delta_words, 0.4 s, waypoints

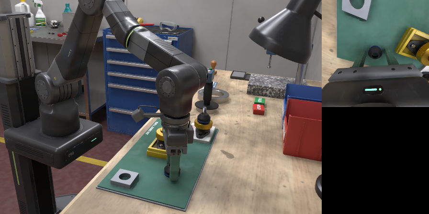R 40 433 645, 0 100 0, -8 0 100, 57. Camera 457, 1 38 92, 100 -3 0

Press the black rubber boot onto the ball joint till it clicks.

R right 1 tipaway 0 close 40
